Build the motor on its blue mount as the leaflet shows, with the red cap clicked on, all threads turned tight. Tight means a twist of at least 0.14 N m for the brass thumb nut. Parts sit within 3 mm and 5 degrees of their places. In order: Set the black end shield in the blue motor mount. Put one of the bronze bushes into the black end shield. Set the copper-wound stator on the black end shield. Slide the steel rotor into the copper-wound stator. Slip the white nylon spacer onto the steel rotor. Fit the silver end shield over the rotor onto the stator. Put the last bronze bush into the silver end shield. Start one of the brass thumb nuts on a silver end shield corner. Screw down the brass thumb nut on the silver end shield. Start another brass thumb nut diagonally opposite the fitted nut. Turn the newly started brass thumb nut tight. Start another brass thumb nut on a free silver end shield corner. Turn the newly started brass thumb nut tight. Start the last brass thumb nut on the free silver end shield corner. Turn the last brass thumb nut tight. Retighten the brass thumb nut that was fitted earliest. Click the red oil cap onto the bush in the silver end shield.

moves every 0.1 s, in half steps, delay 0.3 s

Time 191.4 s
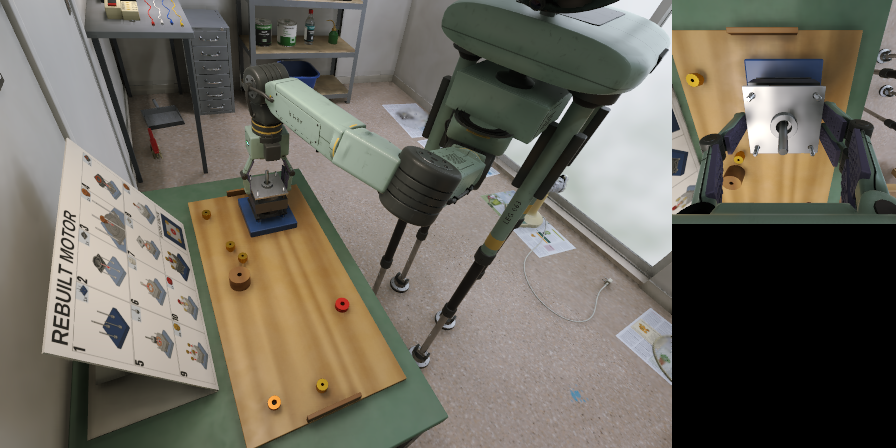C545 R477635414500600500591500542084e542577351

R500474500500500500460
R501446497500500500460
R503422486500500500460
R505418468500500500460
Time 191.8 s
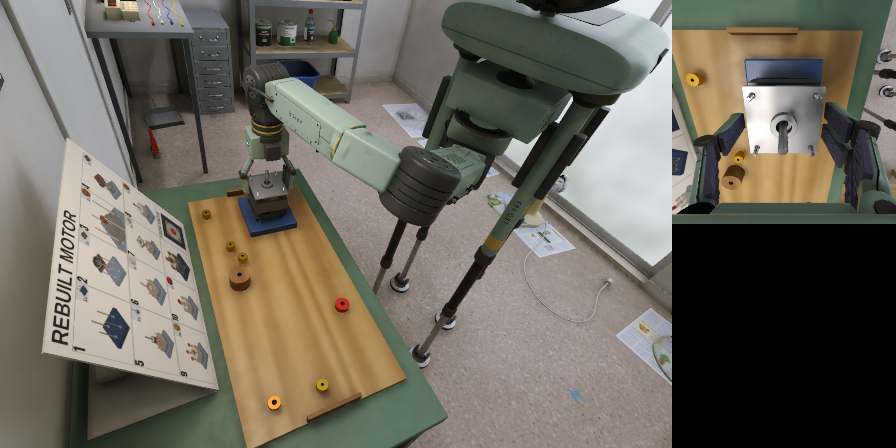C545 R477635414500600500591500542087e542577351

R510446439500500500466
R516480411
R516512396
R517526395
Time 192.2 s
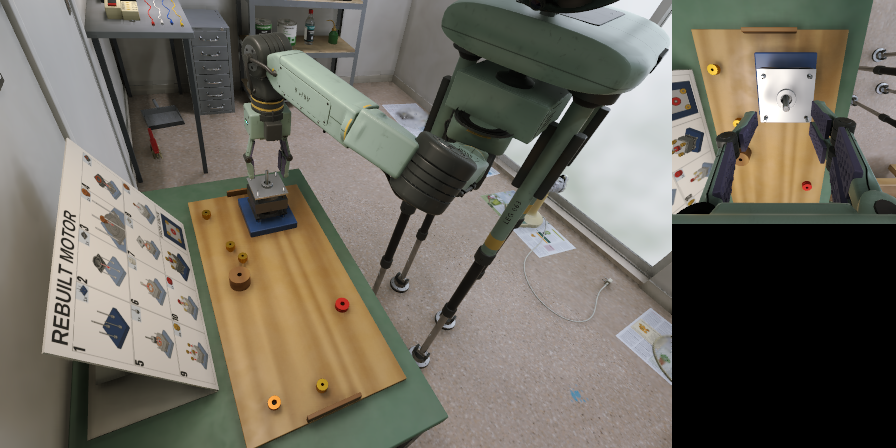C545 R478621411500600500591500542061e545571351

R518530400499500498500
R519530397
R516530396
R516532396
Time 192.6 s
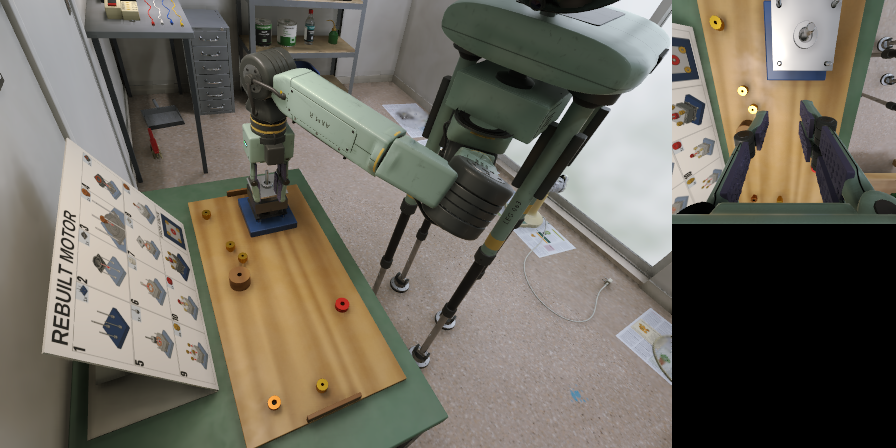C545 R481621391500600501591500542036e557574343

R517530398
R518530400
R516530396
R517530398
